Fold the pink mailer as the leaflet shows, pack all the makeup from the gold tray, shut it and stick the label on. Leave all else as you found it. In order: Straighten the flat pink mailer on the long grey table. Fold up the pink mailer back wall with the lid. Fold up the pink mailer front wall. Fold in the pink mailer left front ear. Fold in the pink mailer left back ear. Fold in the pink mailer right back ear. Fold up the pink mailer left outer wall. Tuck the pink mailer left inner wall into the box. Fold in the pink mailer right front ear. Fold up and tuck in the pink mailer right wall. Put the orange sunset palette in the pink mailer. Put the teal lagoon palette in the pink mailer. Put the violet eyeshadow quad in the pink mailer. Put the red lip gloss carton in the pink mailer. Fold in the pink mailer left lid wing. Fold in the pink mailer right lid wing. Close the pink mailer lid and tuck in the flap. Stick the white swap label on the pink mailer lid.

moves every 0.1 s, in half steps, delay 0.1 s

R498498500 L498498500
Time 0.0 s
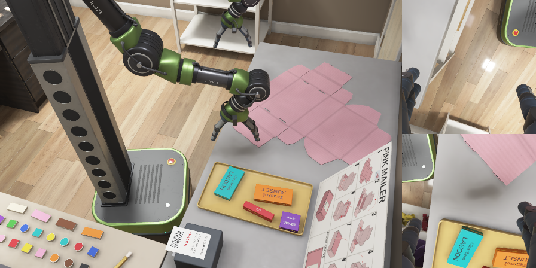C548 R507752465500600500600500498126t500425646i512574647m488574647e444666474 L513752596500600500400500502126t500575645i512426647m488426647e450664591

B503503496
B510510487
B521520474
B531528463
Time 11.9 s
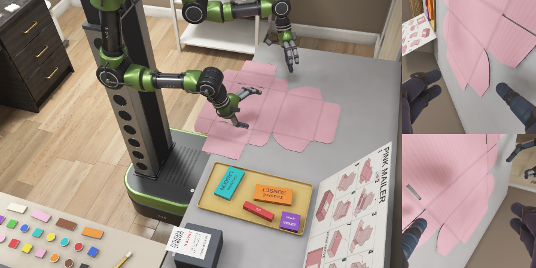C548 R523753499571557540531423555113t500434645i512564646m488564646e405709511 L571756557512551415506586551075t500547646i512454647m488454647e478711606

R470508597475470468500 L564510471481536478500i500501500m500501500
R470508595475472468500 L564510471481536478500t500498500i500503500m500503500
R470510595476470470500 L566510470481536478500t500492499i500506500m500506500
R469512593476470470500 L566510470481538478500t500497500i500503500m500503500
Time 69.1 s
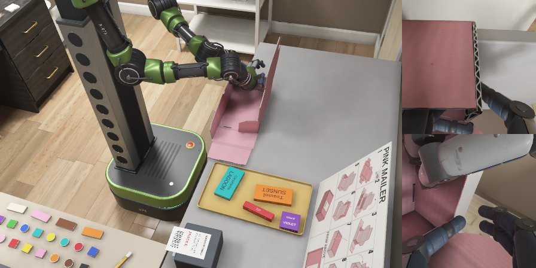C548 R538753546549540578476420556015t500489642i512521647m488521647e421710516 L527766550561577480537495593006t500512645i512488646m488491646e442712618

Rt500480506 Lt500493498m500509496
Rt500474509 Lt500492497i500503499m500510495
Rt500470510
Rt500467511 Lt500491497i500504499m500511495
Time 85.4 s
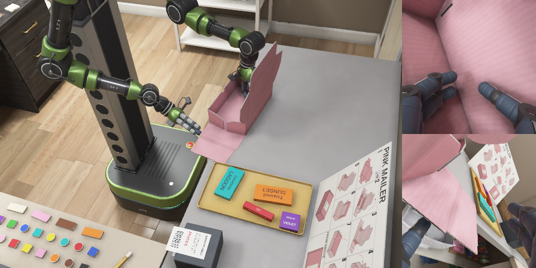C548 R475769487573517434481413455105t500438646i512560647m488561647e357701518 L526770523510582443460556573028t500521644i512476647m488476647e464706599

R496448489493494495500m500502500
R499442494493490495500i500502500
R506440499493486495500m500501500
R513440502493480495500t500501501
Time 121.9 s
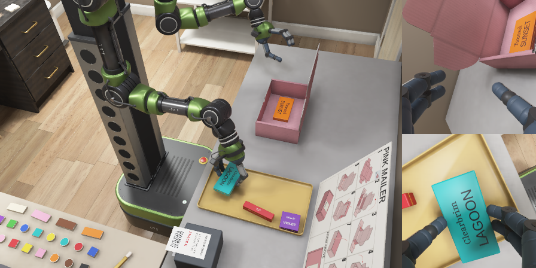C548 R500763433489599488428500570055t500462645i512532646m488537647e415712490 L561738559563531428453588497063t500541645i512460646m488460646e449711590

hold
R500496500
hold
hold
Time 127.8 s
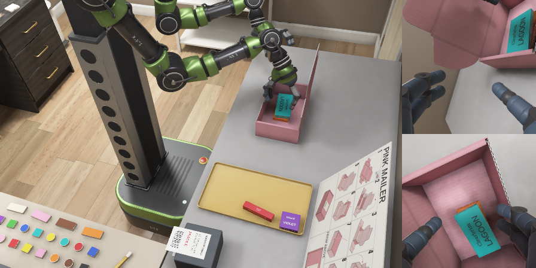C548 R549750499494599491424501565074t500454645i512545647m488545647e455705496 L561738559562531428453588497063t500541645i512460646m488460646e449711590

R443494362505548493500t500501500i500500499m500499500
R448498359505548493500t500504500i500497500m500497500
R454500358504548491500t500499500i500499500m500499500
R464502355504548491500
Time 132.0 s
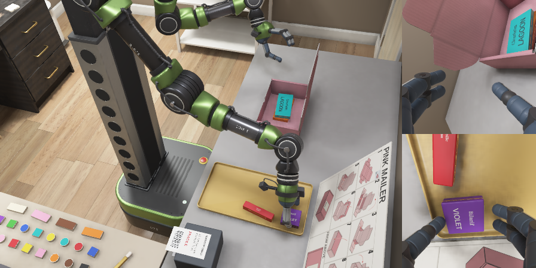C548 R545769400515599495531500595064t500459645i512539647m488540647e469693461 L561738559563531428453588497063t500541645i512460646m488460646e448711590

R496514498
hold
hold
hold
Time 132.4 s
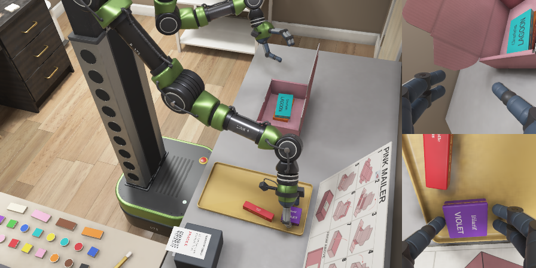C548 R545771401515599495531500595064t500459645i512539647m488540647e469693461 L561738559563531428453588497063t500541645i512460646m488460646e448711590

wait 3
R497498499
hold
hold
Rt500505500i500495500m500495500
hold
Rt500505500i500495500m500495500
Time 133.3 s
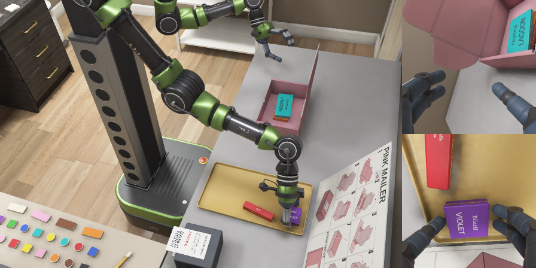C548 R545771400515599495531500595063t500459645i512539647m488539647e469693460 L561738559563531428453588497063t500541645i512460646m488460646e448711590

Rt500505500i500495500m500495500
Rt500505500i500495500m500495500
Rt500499500i500499500m500495500
Rt500502500i500498500m500498500
Rt500506499i500496499m500496499
Rt500510498i500494499m500496499
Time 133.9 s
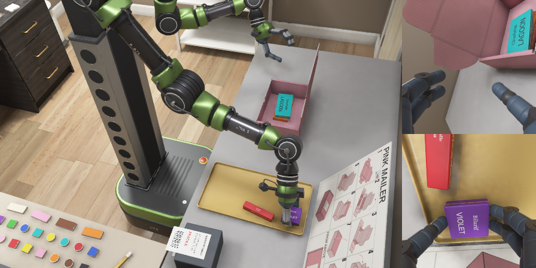C548 R545771400515599495531500595053t500464646i512534647m488534647e469693460 L561738559563531428453588497063t500541645i512460646m488460646e448711590

Rm500495499
R498486501i500494499m500494499
R498464501t500508499i500493499m500493499
R498444501
R498432501
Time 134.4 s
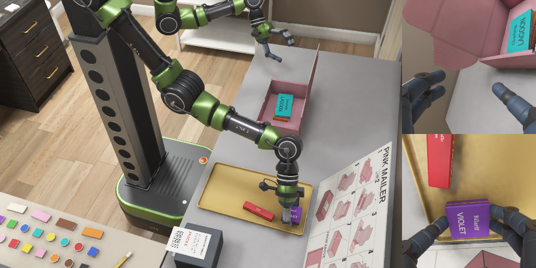C548 R545770400515599495531500595052t500465645i512534647m488534647e469693461 L561738559563531428453588497063t500541645i512460646m488460646e448711590

R498442501
R498462501
R498480501
hold
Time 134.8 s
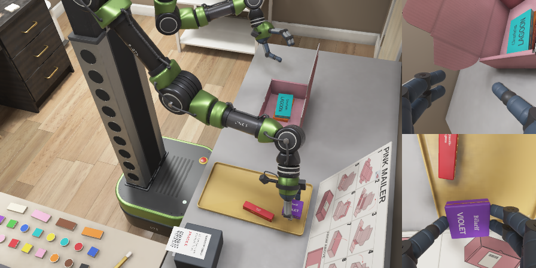C548 R545761400515599495531500595052t500465645i512534647m488534647e467695462 L561738559563531428453588497063t500541645i512460646m488460646e448711590

hold
hold
R489490534502486499500
R481482568503470501500
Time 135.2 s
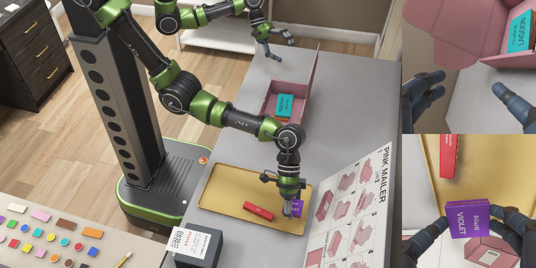C548 R545760400515599495531500595052t500465645i512534647m488534647e467695462 L561738559563531428453588497063t500541645i512460646m488460646e448711590

R474476595505456502500
R471472606505452502500
R469470607505450502500
R469472607507450501500
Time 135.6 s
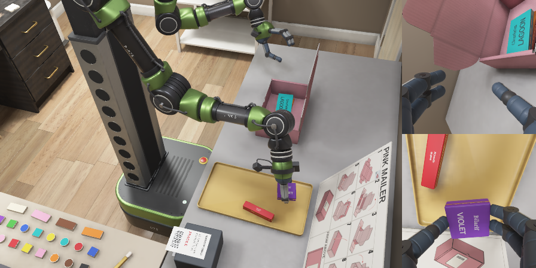C548 R541756415515599501509498600052t500465645i512534647m488534647e458701469 L561738559563531428453588497063t500541645i512460646m488460646e448711590

R471472606508450502500
R471472606508450502500
R473472607505450502500
R477476610505450502500
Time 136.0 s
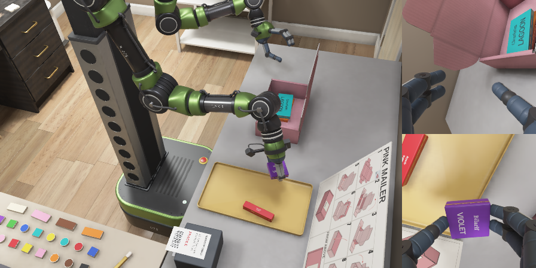C548 R537752432512599508482494598052t500465645i512534647m488534647e448707476 L561738559563531428453588497063t500541645i512460646m488460646e448711590

R484478610504450500500
R491482611504450500500
R500484610503450498500
R505486610501450497500
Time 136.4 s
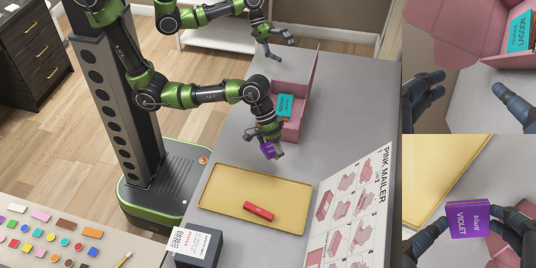C548 R535748452509599514452492588052t500465645i512534647m488534647e440710483 L561738559563531428453588497063t500541645i512460646m488460646e449711590

R510488611501452497500
R515490611500452496500
R523492609500450496500
R530496605500450496500
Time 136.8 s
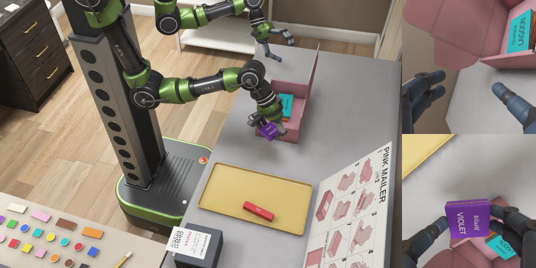C548 R537747469506599515430493571052t500465645i512534647m488534647e438710486 L561738559563531428453588497063t500541645i512460646m488460646e449711590

R538498603499450494500
R544504599496452493500
R548512588496454493500
R545526576498460492500
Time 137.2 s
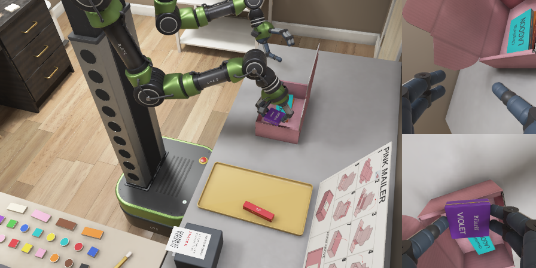C548 R543747484505599515415496553052t500465645i512534647m488534647e440710487 L561738559563531428453588497063t500541645i512460646m488460646e449711590

R538546554499468494500
R527566535500476496500
R513582515
R504590502
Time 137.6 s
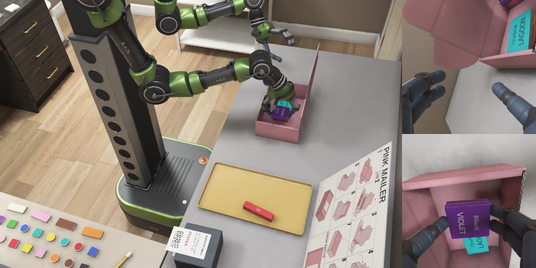C548 R549755492505599515407499537052t500465645i512534647m488534647e444709489 L561738559563531428453588497063t500541645i512460646m488460646e449711590

R497588495
R496578493
R495552496499500498500
R496528498
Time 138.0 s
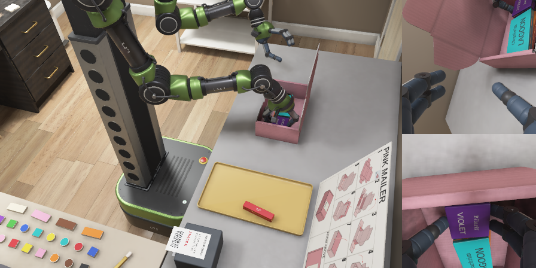C548 R549770492505599515406499535052t500465645i512534647m488534647e444709489 L561738559563531428453588497063t500541645i512460646m488460646e449711590

hold
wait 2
R498498501
Rt500504500i500496500m500497500
Rt500501500i500499500m500499500
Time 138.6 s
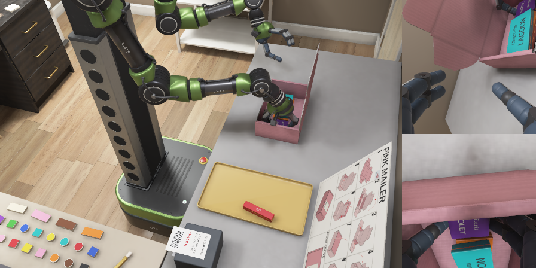C548 R549771492505599514406500535052t500465645i512534647m488534647e443709489 L561738559563531428453588497063t500541645i512460646m488460646e449711590

Rt500499500i500502500m500502500
Rt500497500i500503500m500503500
Rt500496500i500504500m500504500
Rt500495500i500505500m500505500
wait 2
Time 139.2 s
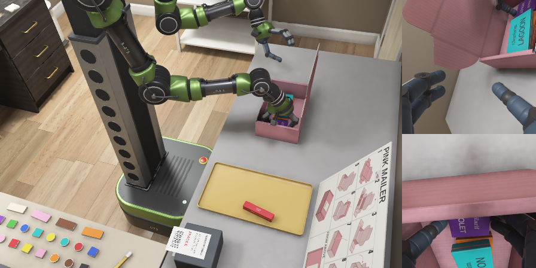C548 R549771492505599514406500535060t500461645i512538647m488538647e443709489 L561738559563531428453588497063t500541645i512460646m488460646e449711590

hold
hold
R497476499
R497434499
R494402497500502500500
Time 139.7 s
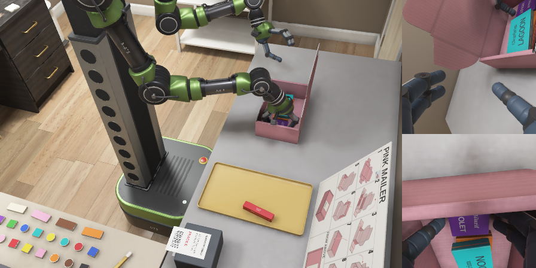C548 R549768492505599514406500535065t500459645i512541647m488540647e443709489 L561738559563531428453588497063t500541645i512460646m488460646e449711590

R486390492501508502500
R476402482501516506500t500501500i500499500m500499500
R468424468502526508500
R462450453503534510500t500502500i500498500
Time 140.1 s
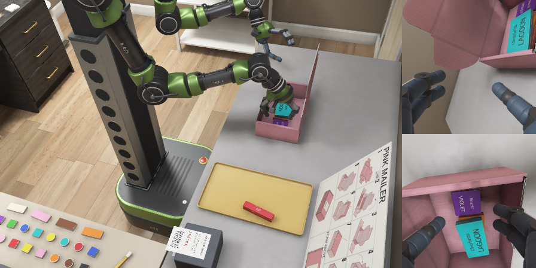C548 R547753490505599515408499540064t500459645i512540647m488540647e442709489 L561738559563531428453588497063t500541645i512460646m488460646e449711590

R460470438502542512500t500506500i500496500m500496500
R460484426502546512500t500501500i500499500m500499500
R464492419501546513500t500505500i500496500m500496500
R464498417500548512500t500502500i500498500m500498500
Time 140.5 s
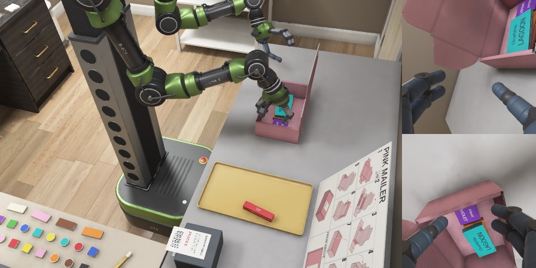C548 R541748480502599516420492560059t500462645i512538647m488538647e441709487 L561738559562531428453588497063t500541645i512460646m488460646e449711590

R466500416501548511500t500505499i500496499m500496499
R466502416501548511500t500502500i500498500m500498500
R467502417500548509500t500499500i500499500
R467502417499548510500t500499500i500499500m500499500
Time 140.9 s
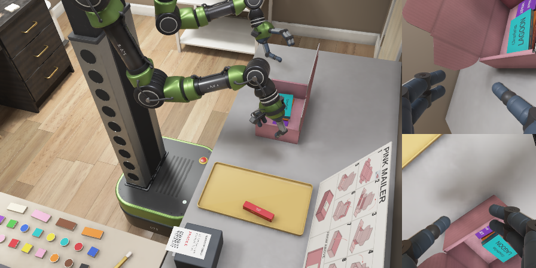C548 R535749465500599516442487580052t500466645i512535646m488535647e441709485 L561738559563531428453588497063t500541645i512460646m488460646e449711590

R468504419498548508500t500499500i500499500
R468504419497548506500t500502500m500498500
R469504421495548507500t500506500i500496500m500496500
R469504421494548506500t500501500i500499500m500499500
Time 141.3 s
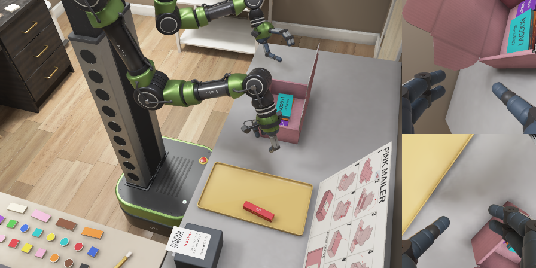C548 R531749454501599515463486592052t500465645i512534646m488534647e442709483 L561738559563531428453588497063t500541645i512460646m488460646e449711590

R467504422494548506500t500504500i500496500m500496500
R467504422493548504500t500501500i500499500m500499500
R467504422491550505500t500500501i500498500
R468504424491550505500t500501500i500498500m500498500
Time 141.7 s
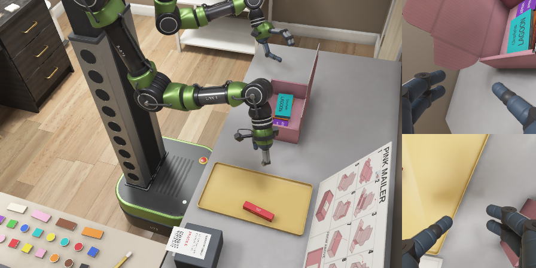C548 R526750441501599512489488599045t500469645i512532647m488531647e443709480 L561738559563531428453588497063t500541645i512460646m488460646e449711590

R470504423491548505500t500500501m500499500
R468504424491548505500t500502500m500498500
R468504424490548503500t500506499i500496499m500496499
R468504424490548503500t500502500i500499500m500498500
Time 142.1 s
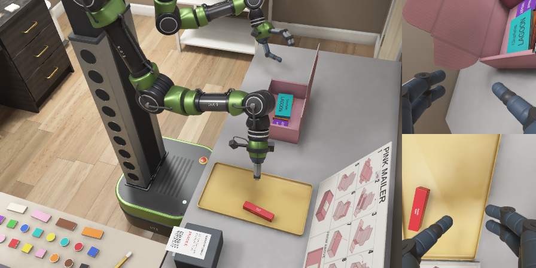C548 R521751427502600507520493598042t500470646i512529646m488529647e446707476 L561738559563531428453588497063t500541645i512460646m488460646e449711590

R470504423490548503500t500505499i500496500m500496500
R470504423493548504500t500501500i500499500m500499500
R470502423493548504500t500499500i500499500
R473502437493540504500
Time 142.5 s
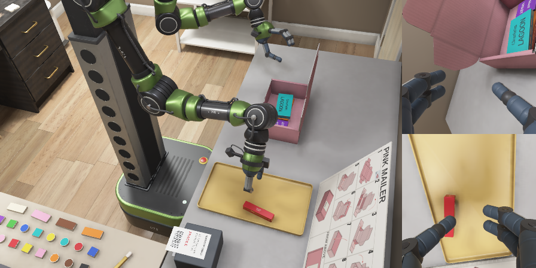C548 R517752416501600503542497591036t500474645i512527646m488527646e448706473 L561738559563531428453588497063t500541645i512460646m488460646e449711590

R482500460495526503500
hold
hold
R497498499
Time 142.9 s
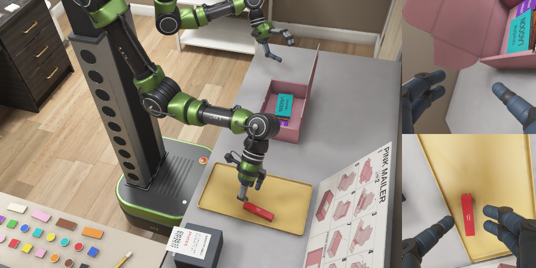C548 R514752409500600500555500584038t500472645i512527646m488527646e451705469 L561738559563531428453588497063t500541645i512460646m488460646e448711590

hold
R498504501
R499528498
R498556497
R497574495
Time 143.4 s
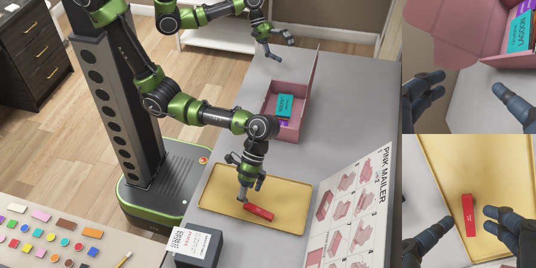C548 R514755409500600500555500584038t500472645i512527646m488527646e451705469 L561738559563531428453588497063t500541645i512460646m488460646e448711590

R495574496
R496566498
R498554501
R498536501
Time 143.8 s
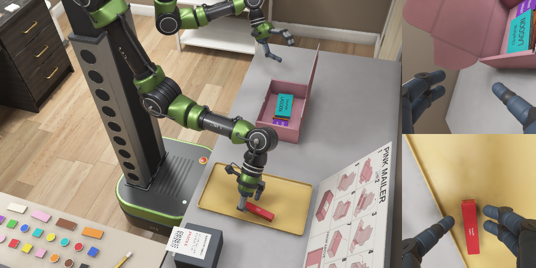C548 R514766408500600500555500584038t500472645i512527646m488527646e451704469 L561738559563531428453588497063t500541645i512460646m488460646e448711590

hold
hold
Rt500504500i500497500m500497500
Ri500496500m500496500
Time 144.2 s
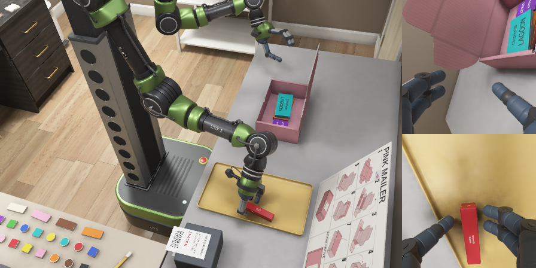C548 R514770408500600500555500584038t500472645i512527646m488527646e451704469 L561738559563531428453588497063t500541645i512460646m488460646e448711590

Rt500505500i500496500m500496500
Rt500505500i500496500m500496500
Rt500505500i500496500m500496500
Rt500504500i500496500m500496500
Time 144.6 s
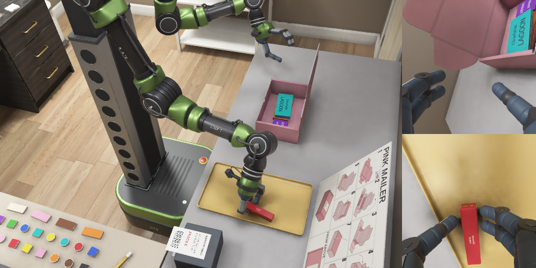C548 R514770408500600500555500584028t500477645i512523646m488522646e451704469 L561738559563531428453588497063t500541645i512460646m488460646e448711590

Rt500504500i500496500m500496500
Rt500504500i500496500m500496500
Rt500504500i500496500m500496500
Rt500499500i500496500m500501500
Rt500502499i500499499m500499499
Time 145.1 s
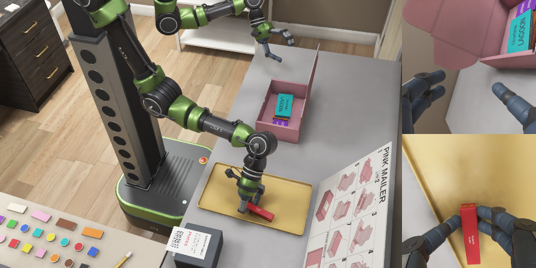C548 R514770408500600500555500584020t500482646i512518646m488518647e451704469 L561738559563531428453588497063t500541645i512460646m488460646e448711590

Rt500506498i500497499m500496499
R498496501t500509497i500496498m500494498
R498476501
R498456501i500495499
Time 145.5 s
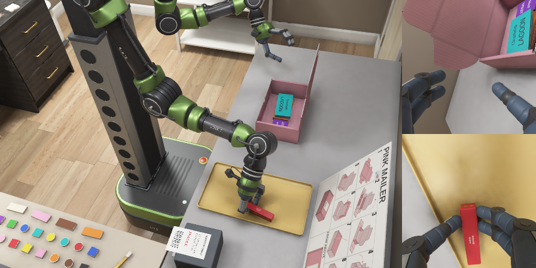C548 R514770408500600500555500584018t500483645i512518646m488518646e451704469 L561738559563531428453588497063t500541645i512460646m488460646e448711590

R498438501
R498434501
R498450501t500506498i500494498
hold
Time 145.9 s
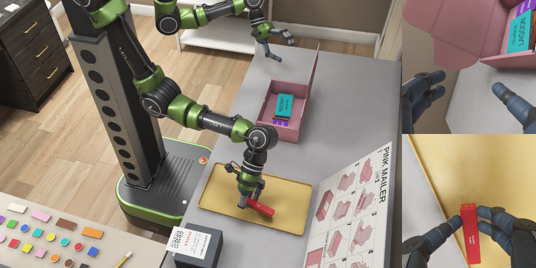C548 R514761408500600500555500584018t500483645i512518647m488518646e450705469 L561738559563531428453588497063t500541645i512460646m488460646e448711590

hold
hold
hold
R511490531502486499500
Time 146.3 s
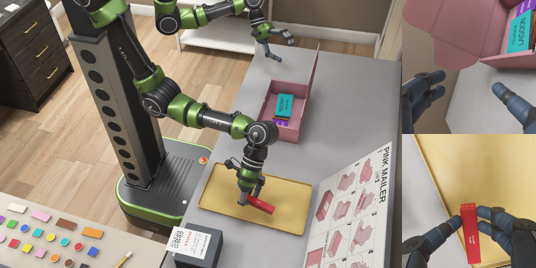C548 R514759408500600500555500584018t500483645i512518646m488518646e450705469 L561738559563531428453588497063t500541645i512460646m488460646e448711590

R522484563502470499500
R530480589502458499500
R533478599503452501500
R534476600504450500500
